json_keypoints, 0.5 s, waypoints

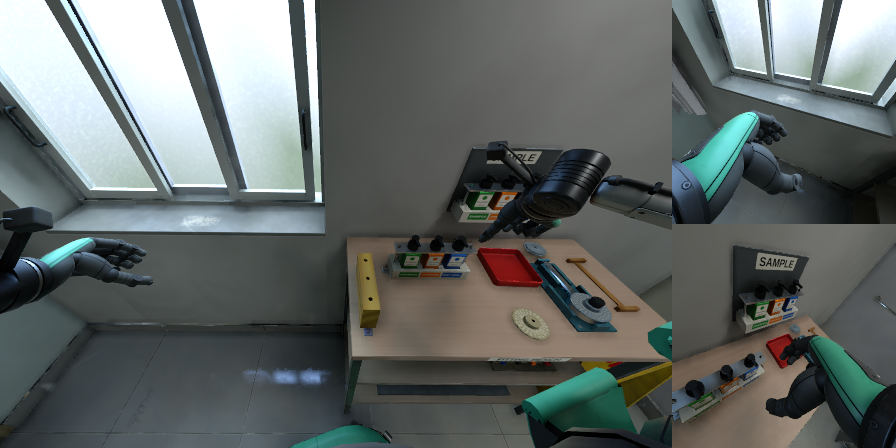R 349 -465 273, 24 7 -97, 27 -96 0, 64, tips 15 7 124, 24 86 125, 6 86 125, -10 40 66, -21 39 59. L 467 254 254, 25 -51 -82, -91 -42 -1, 64, tips 15 -7 124, 21 -86 125, 4 -86 126, -12 -87 121, -28 -89 109. Base. Camera 102 -24 600, 72 -22 -65, -28 -96 1
{"right": {"points": [319.2, -473.8, 389.1, 337.1, -425.0, 273.1, 359.9, -505.5, 273.0], "thumb": [15.4, 7.3, 124.4], "index": [24.0, 85.7, 125.0], "middle": [6.2, 86.1, 125.4], "ring": [-9.5, 40.4, 66.1], "little": [-21.4, 38.9, 59.5]}, "left": {"points": [437.0, 315.7, 352.1, 428.7, 236.3, 253.2, 504.8, 271.6, 254.1], "thumb": [15.4, -7.4, 124.4], "index": [21.4, -86.3, 125.3], "middle": [3.9, -86.3, 125.6], "ring": [-12.3, -86.8, 121.3], "little": [-27.6, -89.0, 109.3]}, "base": [0.0, 0.0, 0.000]}

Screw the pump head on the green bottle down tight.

{"done": true}
